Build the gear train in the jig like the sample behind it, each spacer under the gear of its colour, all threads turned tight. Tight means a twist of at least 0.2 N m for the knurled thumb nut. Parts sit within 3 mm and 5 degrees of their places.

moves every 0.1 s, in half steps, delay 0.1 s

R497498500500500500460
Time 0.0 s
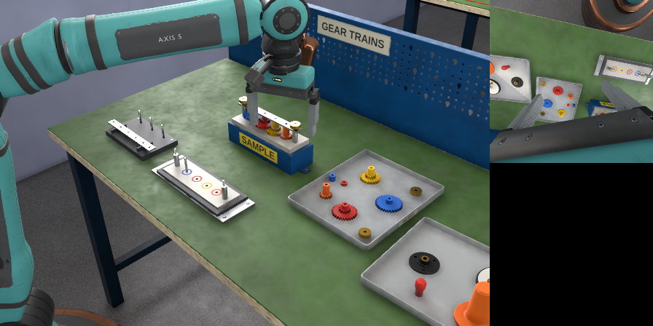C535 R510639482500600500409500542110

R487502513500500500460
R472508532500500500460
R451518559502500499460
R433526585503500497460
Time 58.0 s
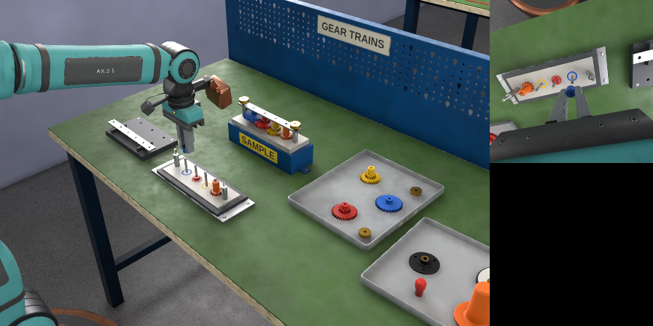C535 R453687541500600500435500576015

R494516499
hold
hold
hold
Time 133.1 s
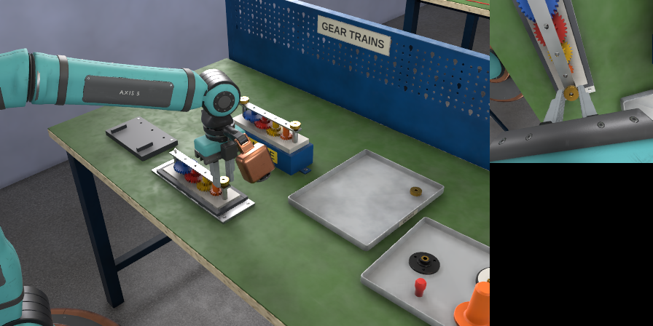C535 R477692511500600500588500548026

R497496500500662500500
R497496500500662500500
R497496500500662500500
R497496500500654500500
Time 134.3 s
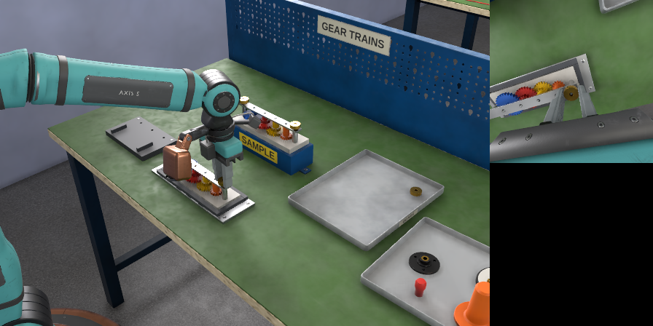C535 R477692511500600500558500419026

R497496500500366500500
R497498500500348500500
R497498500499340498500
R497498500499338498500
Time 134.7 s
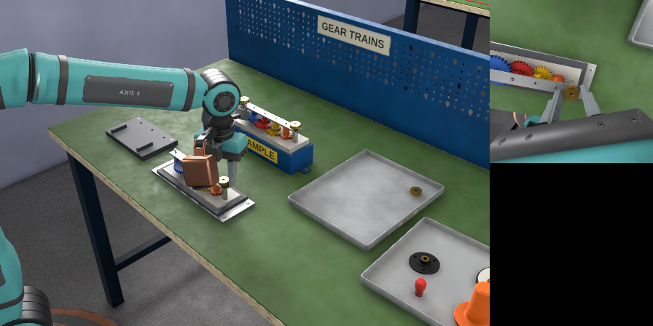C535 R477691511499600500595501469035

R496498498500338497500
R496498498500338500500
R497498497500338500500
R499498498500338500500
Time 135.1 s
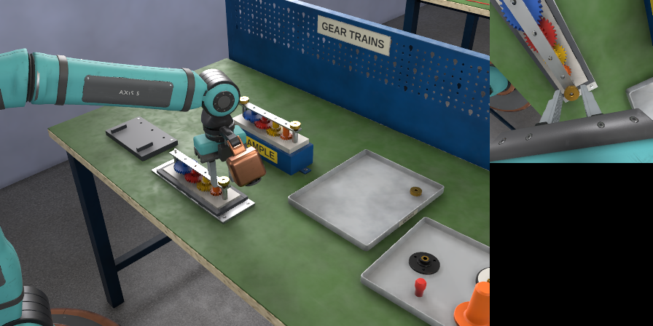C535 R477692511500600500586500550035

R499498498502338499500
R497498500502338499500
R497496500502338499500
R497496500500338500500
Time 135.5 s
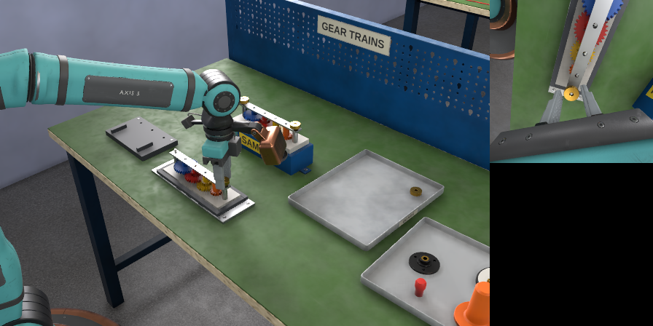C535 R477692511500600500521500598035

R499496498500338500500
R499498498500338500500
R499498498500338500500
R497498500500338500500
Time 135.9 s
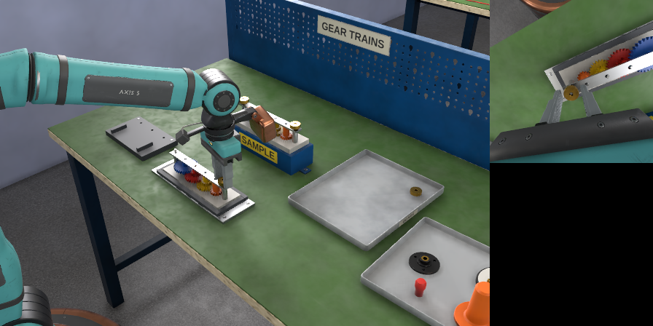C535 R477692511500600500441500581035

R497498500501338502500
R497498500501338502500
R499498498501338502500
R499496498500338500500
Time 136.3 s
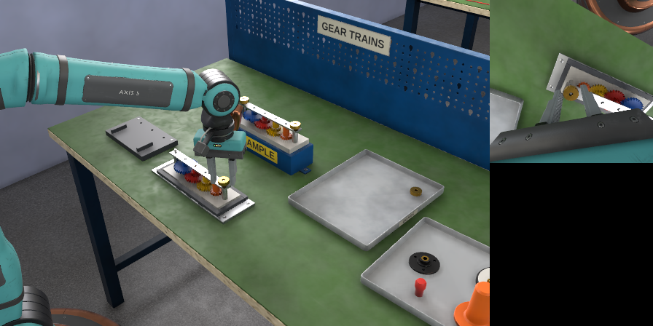C535 R477692511500600500401500510035

R499496498500338500500
R497496500500338500500
R497498500500338500500
R497498500500338500500
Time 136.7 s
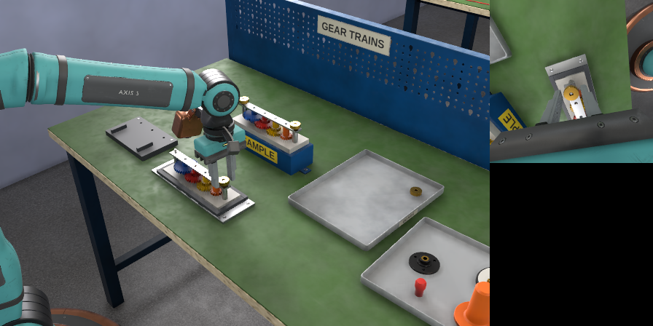C535 R477691511500600500426500433035

R497498500500338500500
R499498498500354500500
R499498498500430500500
R499498498500522500465
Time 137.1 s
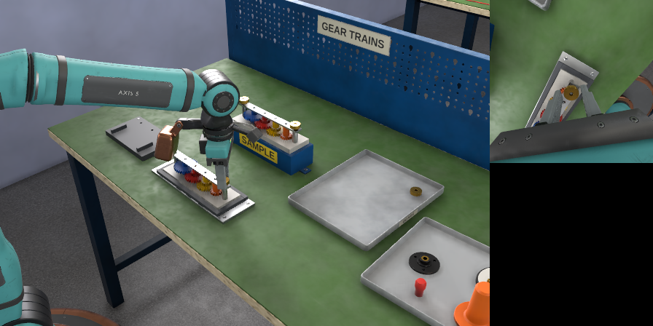C535 R477692511500600501497501400035

R497498500498600501500
R497498500498642501500
R497498500500656500500
R497498500500660500500
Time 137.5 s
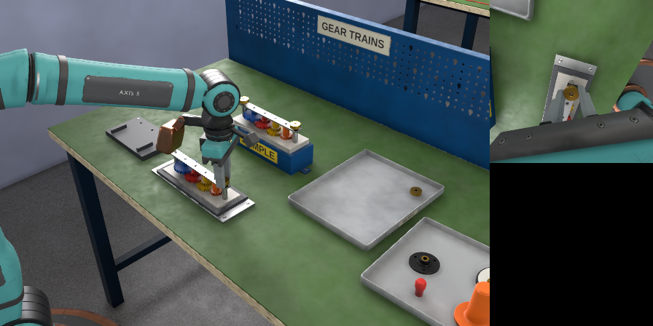C535 R477692511500600500457500410026

R497498500500662500500
R497498500500662500500
R497498500500662500500
R497498500500662500500
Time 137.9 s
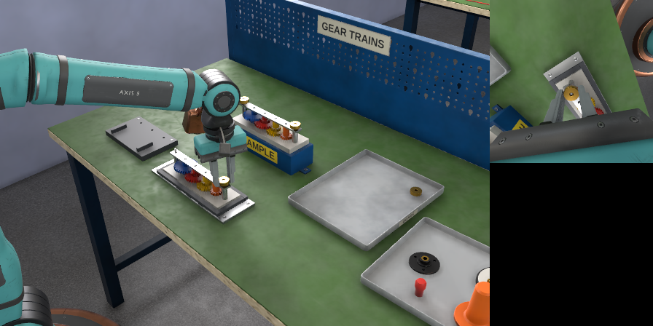C535 R477692511500600500404500471026

R497498500500662500500
R497498500500662500500
R497498500502662499500
R497498500502662499500
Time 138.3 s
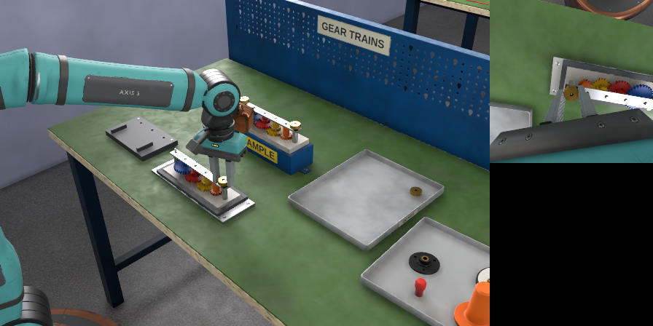C535 R477692511500600500414500552026

R497498500502662499500
R497498500502662499500
R497498500500662500500
R497498500500662500500
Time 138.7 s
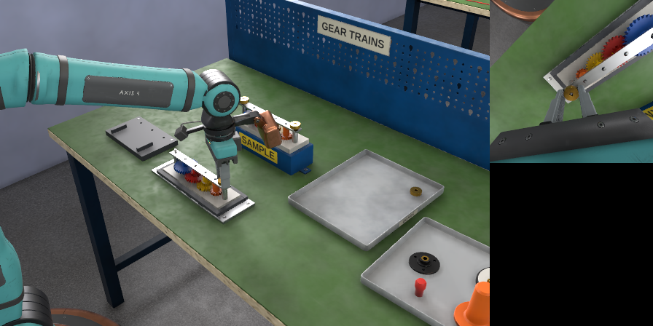C535 R477692511500600500481500598026

R497498500500662500500
R497498500500662500500
R497498500500662500500
R497498500500662500500
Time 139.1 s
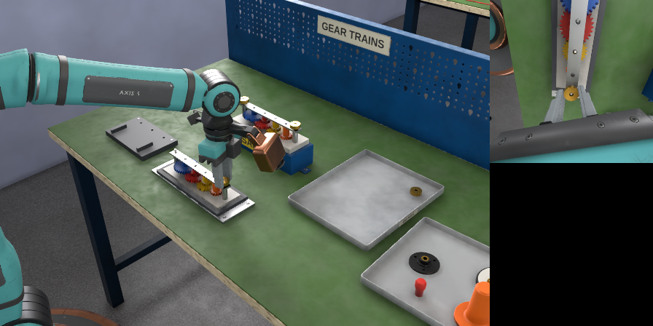C535 R477692511500600500560500580026

R497498500500662500500
R497498500500662500500
R497498500500664500500
R497498500500664500500
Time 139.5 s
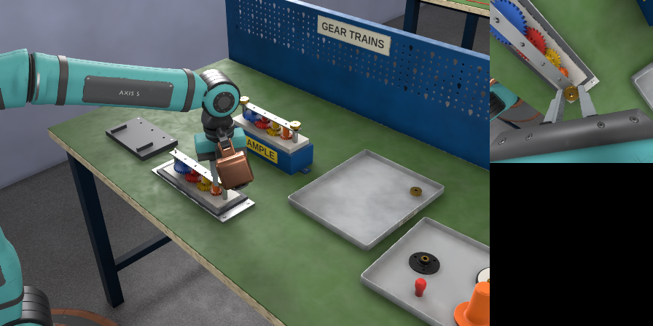C535 R477692511500600500600500509026

R497498500500662500500
R497498500500654500500
R497498500500616500500
hold
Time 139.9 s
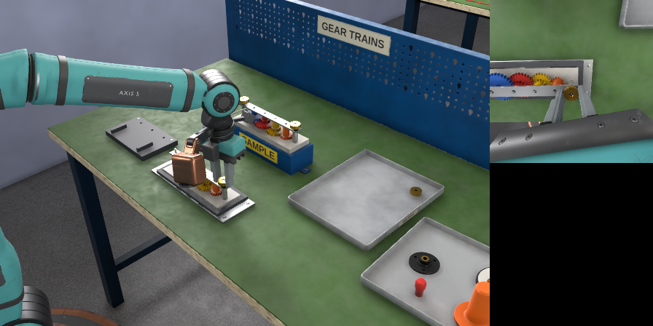C535 R477692511500600500574500433026

hold
hold
hold
hold
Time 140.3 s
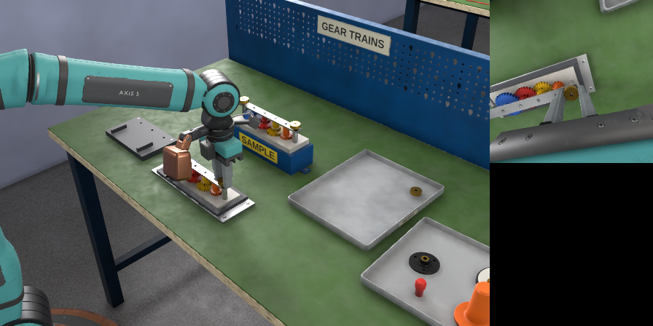C535 R477692511500600500558500419026

R499496498500454500510
R499496498500408500509
R499496498500366500500
R497498500500348500500
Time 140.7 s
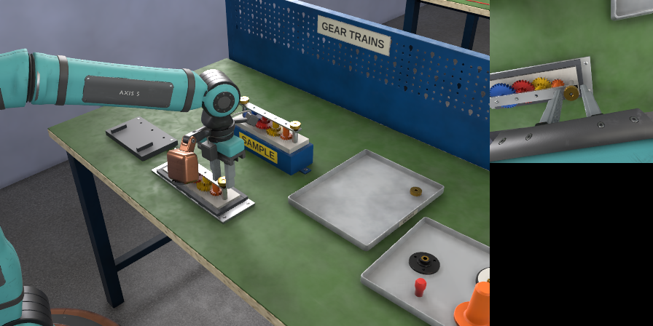C535 R477692511500600500576500435035

R497498500499340498500
R497498500499338498500
R496498498499338498500
R496498498500338500500
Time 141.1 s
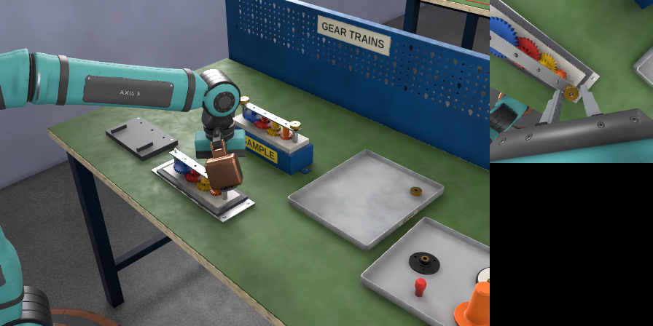C535 R477692511500600500599500511035

R496498498500338500500
R499496498502338499500
R499496498502338499500
R499496498502338499500
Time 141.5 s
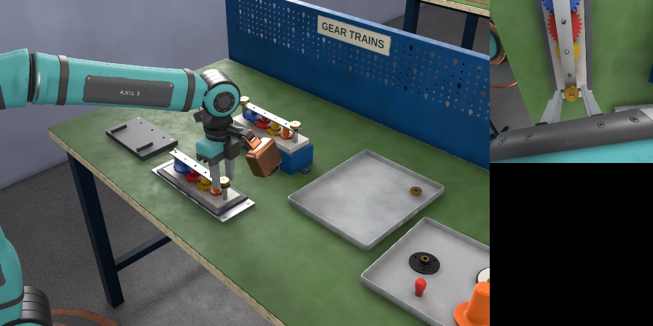C535 R477692511500600500558500581035

R497498500500338500500
R497498500500338500500
R497498500500338500500
R499498498500338500500
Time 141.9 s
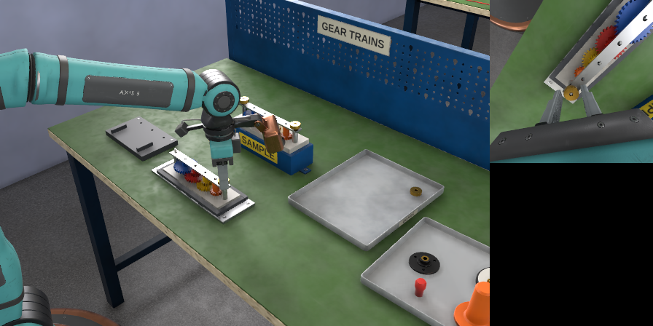C535 R477692511500600500479500598035

R499496498502338499500
R499498498501338502500
R497496500501338502500
R497498500500338500500
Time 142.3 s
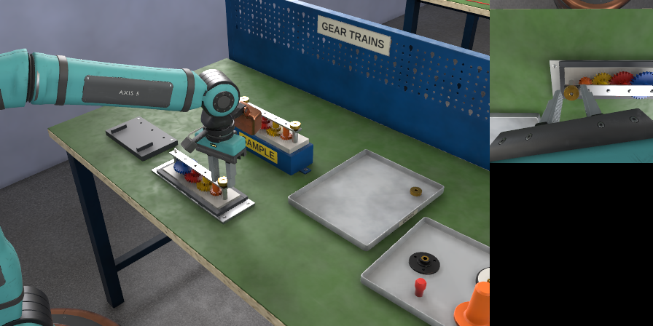C535 R477692511500600500413500550035

R497498500500338500500
R497498500500338500500
R499498498500338500500
R499498498500338500500
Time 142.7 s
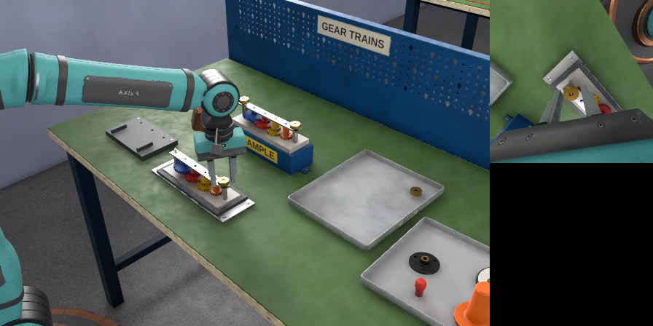C535 R477692511500600500405500469035

R499496498500338500500
R497496500500338500500
R497496500500338500500
R497498500498354501500
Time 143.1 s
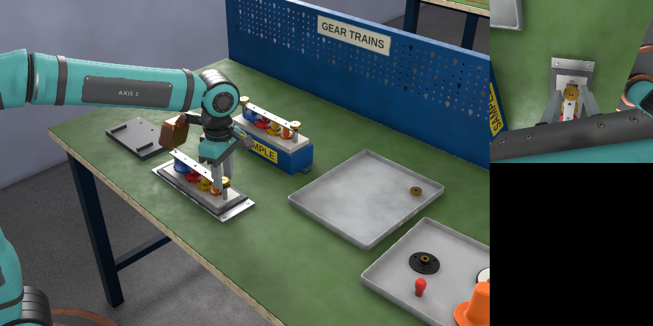C535 R477692511500600500460501409035

R499498498498428501500
R499498498498516501465
R497498500500592500500
R497498500500630500500
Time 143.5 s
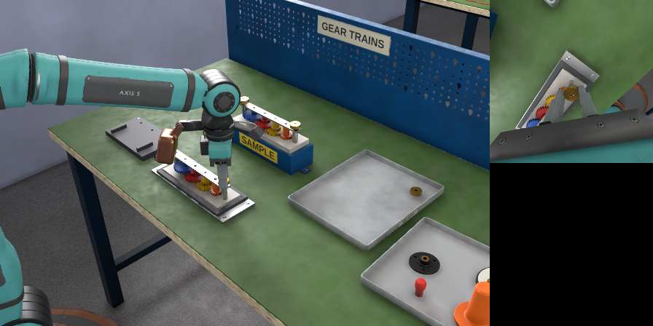C535 R477692511500600500494500400027

R497498500500646500500
R497498500500650500500
R497498500500650500500
R497498500500650500500
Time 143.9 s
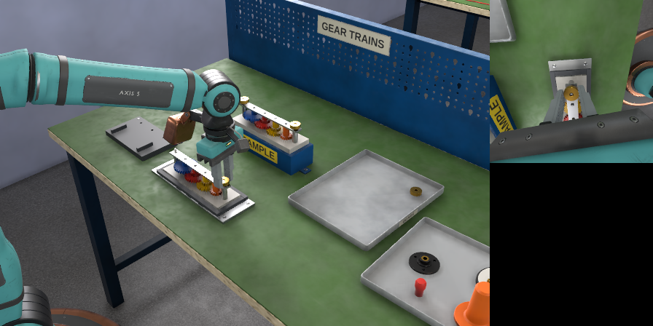C535 R477692511500600500429500430027

R497498500500650500500
R497498500500652500500
R497498500500652500500
R497498500500652500500
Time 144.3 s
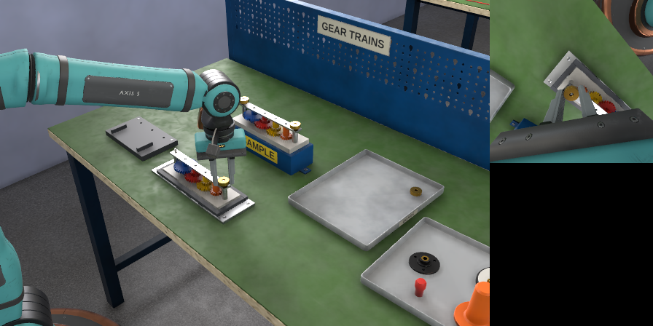C535 R477692511500600500400500500027

R497498500500652500500
R497498500500650500500
R497498500500650500500
R497498500500650500500
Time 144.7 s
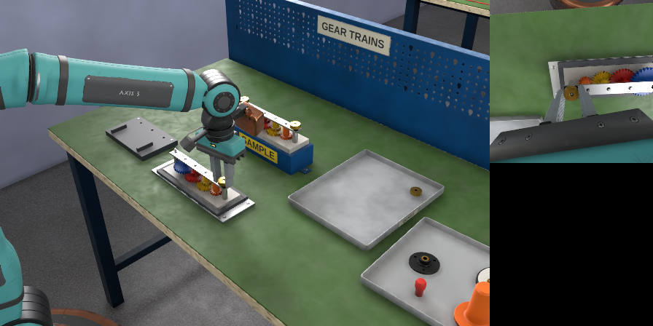C535 R477692511500600500429500570027

R499498498500652500500
R499498498500652500500
R499498498500652500500
R499498498500650500500
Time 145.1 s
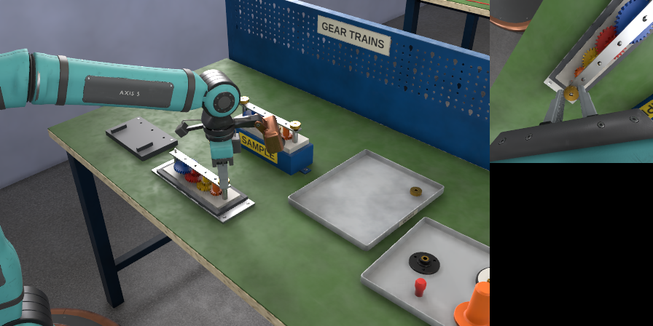C535 R477692511500600500499500600027

R497498500500650500500
R497498500500650500500
R497498500500652500500
R497498500500652500500
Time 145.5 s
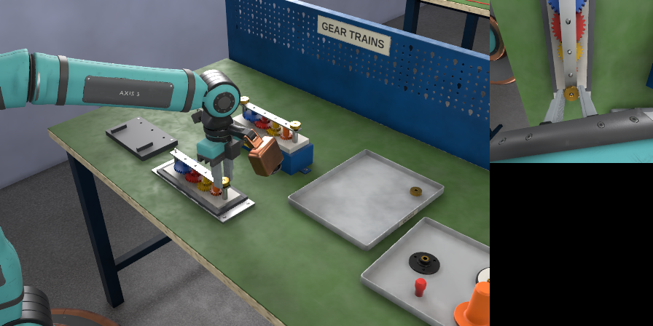C535 R477692511500600500569500572027

R499498498500652500500
R499498498500646500500
R499498498500610500500
R497498500498568501500
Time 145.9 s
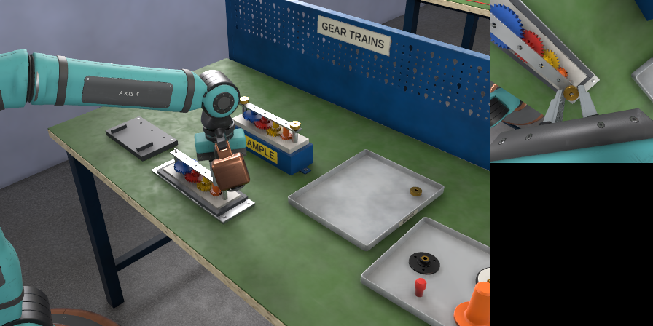C535 R477692511500600501600500504027

hold
hold
R497498500500506500500
hold
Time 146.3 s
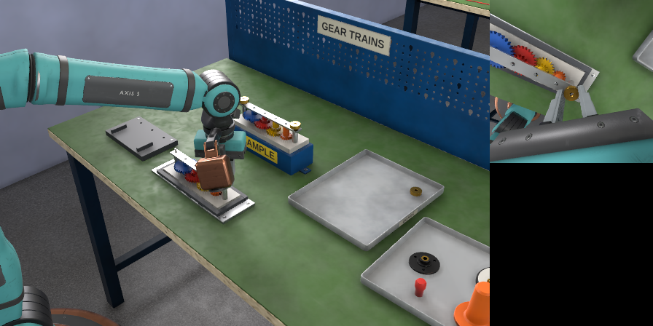C535 R477692511500600500599500485027

hold
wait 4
R496498498500502500510
hold
hold
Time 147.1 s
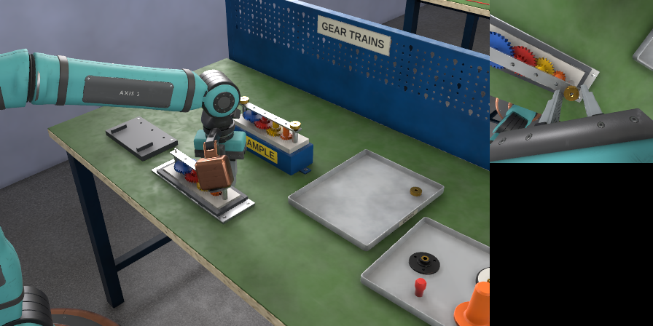C535 R477692511500600500599500484037

R499498498
R504490499
R513474500500498500500
R537460500502490499504
R570454499500480497500
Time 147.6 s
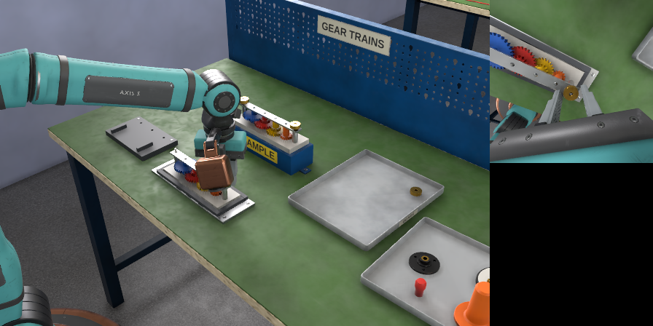C535 R478691511500600500599500484037

R605458501502464493500
R632470502503446487500
R646480503503432479500
R650488502504424471500
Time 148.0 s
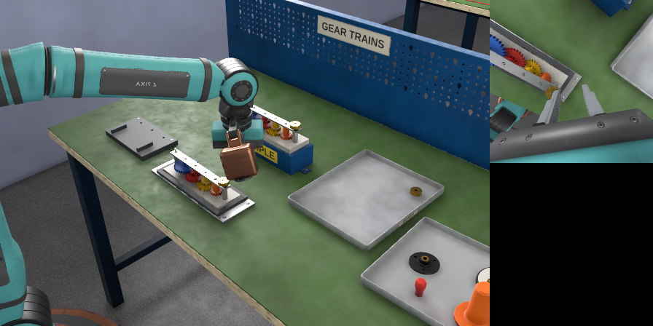C535 R491685512502600501600498498041

R653492502502422465500
R653494502499422462500
R656494503495422463500
R657496501490420466500
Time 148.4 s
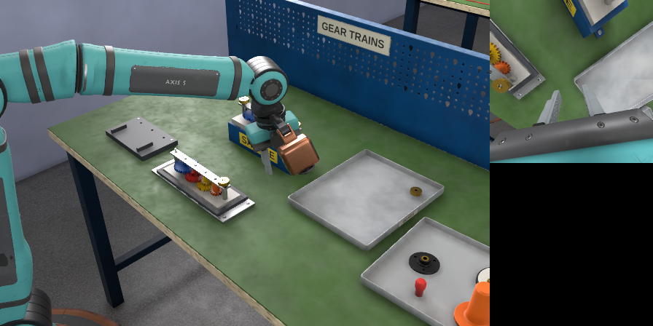C535 R513684512515599506592484537041

R657496501485420476500
R655498501480418485500
R653498500476418496500
R648500499475420508500
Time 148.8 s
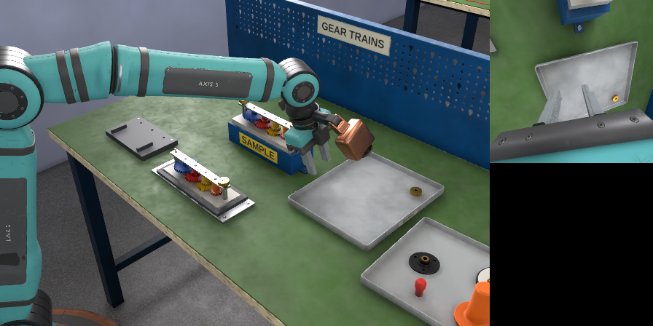C535 R537684513525596509566476571041

R642500499477420516500
R639502498478422524500
R638504497481422527500
R638508497483420527500
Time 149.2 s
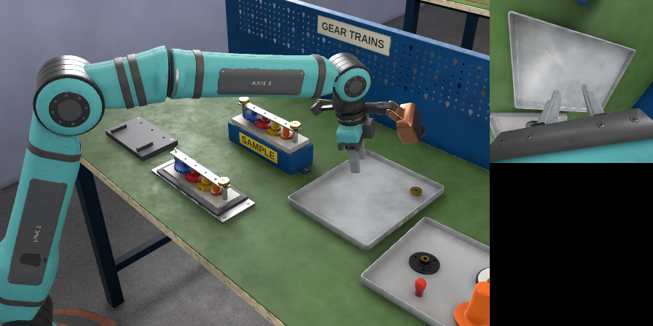C535 R559684513516599505532490594041

R636516498488424523500
R632526499491432518500
R617538499495448509500
R591548500498466504500
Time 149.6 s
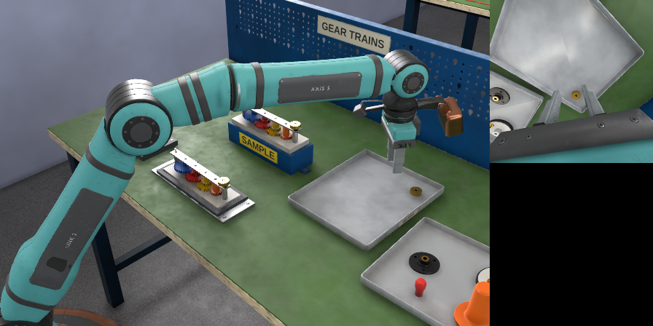C535 R580686513502600501493499600041

R560548500498480501500
R531542500
R513532500500496500500
R503522500
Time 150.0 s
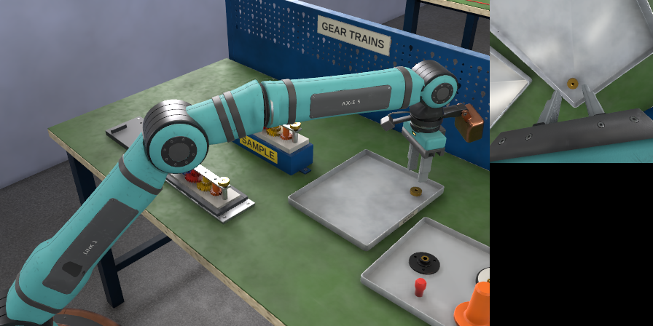C535 R592693513500600500478500598041

hold
hold
hold
hold
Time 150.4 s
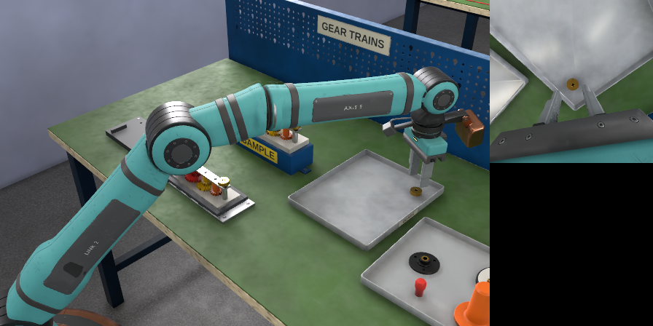C535 R592697513500600500477500597041

hold
hold
hold
R499494498
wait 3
R498522501
R500546503
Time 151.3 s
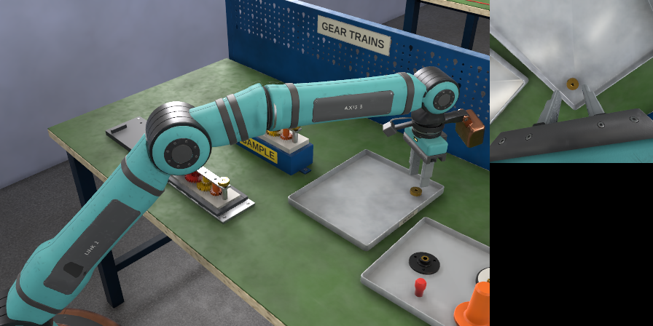C535 R592696513500600500478500597041

R501560504
R500556503
R498536501
hold
